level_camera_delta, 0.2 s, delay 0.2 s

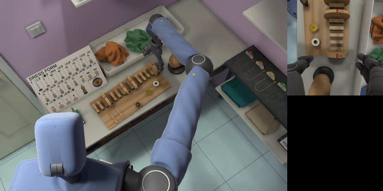R -17 1527 1022, -10 99 -3, -56 -3 83, 132, tips 0 -78 177, 15 77 178, -15 76 178. Base. Camera 1668, -5 89 45, 100 5 0

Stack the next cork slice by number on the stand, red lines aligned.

R495512506501497493501t500500500i500500500m500500500 B500500500
